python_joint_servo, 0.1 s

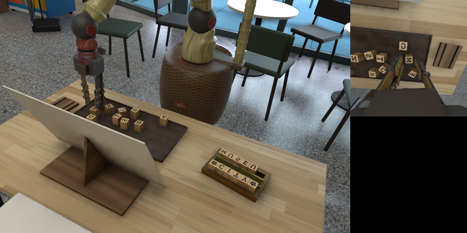R joints 21 15 34 86 0 45 -28, 576 -204 79, 0 0 -100, 12 -99 0, 37. Torso joints 177. Base. Camera 1265 405 668, -75 -30 -59, -42 90 7
arm.servo_j([0.361, 0.267, 0.589, 1.493, 0.002, 0.791, -0.485])
arm.gripper.move(0.037)
torso.move(0.177)
base.move(0.000, 0.000, 0.000)

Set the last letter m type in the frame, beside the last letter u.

arm.servo_j([0.363, 0.271, 0.593, 1.493, 0.002, 0.782, -0.487])
